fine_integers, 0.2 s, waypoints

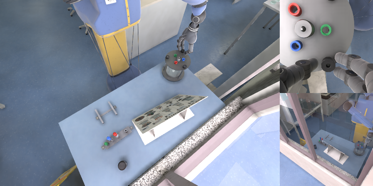R 564 286 195, -1 0 -100, -99 16 0, 30, tips 0 -27 176, 15 26 178, -15 26 178. Base. Camera 962 -373 922, -35 24 -90, 55 83 0
56413,28582,19456,20330,-23879,-27,3037,0,-2729,17619,1517,2556,17767,-1517,2560,17843,0,0,0

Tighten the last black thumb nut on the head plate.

56377,28698,19469,25037,-18862,-162,3009,0,-2764,17596,1517,2575,17763,-1517,2549,17848,0,0,-1
